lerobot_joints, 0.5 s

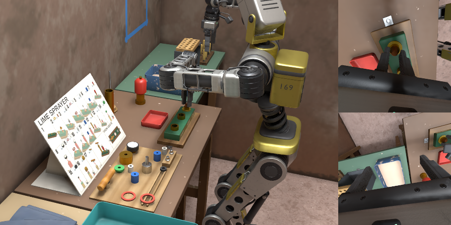R joints -9 103 27 124 -69 97 -141, 312 -346 280, 0 0 -100, 0 100 0, 110. L joints 81 -6 -96 85 81 -84 152, 348 -116 83, 0 0 -100, -87 50 0, 22. Torso joints 399. Base. Camera -106 1689 1021, 25 -85 -47, -95 -30 4
{"right_j1.pos": -9.0, "right_j2.pos": 102.9, "right_j3.pos": 27.2, "right_j4.pos": 123.5, "right_j5.pos": -69.3, "right_j6.pos": 97.5, "right_j7.pos": -141.0, "right_grip.pos": 100, "left_j1.pos": 80.9, "left_j2.pos": -6.1, "left_j3.pos": -96.2, "left_j4.pos": 85.2, "left_j5.pos": 81.4, "left_j6.pos": -84.1, "left_j7.pos": 152.3, "left_grip.pos": 20, "t1.pos": 399.2, "forward.pos": 0.0, "left.pos": 0.0, "turn_left.pos": 0.0}

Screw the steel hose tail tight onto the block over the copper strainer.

{"right_j1.pos": -9.0, "right_j2.pos": 102.9, "right_j3.pos": 27.2, "right_j4.pos": 123.5, "right_j5.pos": -69.3, "right_j6.pos": 97.4, "right_j7.pos": -141.0, "right_grip.pos": 100, "left_j1.pos": 84.6, "left_j2.pos": 5.1, "left_j3.pos": -94.6, "left_j4.pos": 97.7, "left_j5.pos": 84.0, "left_j6.pos": -85.6, "left_j7.pos": 153.2, "left_grip.pos": 46, "t1.pos": 399.4, "forward.pos": 0.0, "left.pos": 0.0, "turn_left.pos": 0.0}
